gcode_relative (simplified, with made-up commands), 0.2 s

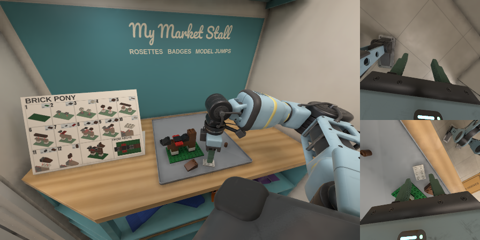R 351 -388 920, 0 -1 -100, -57 82 -1, 45. L -33 293 260, -32 0 -95, 1 100 0, 60. Base. Head -45 31. Camera 194 -64 1286, 61 -61 -52, -71 -71 0

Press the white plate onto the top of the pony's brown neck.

T1 G91 G1 X-0.5 Y-0.6 Z-5.7
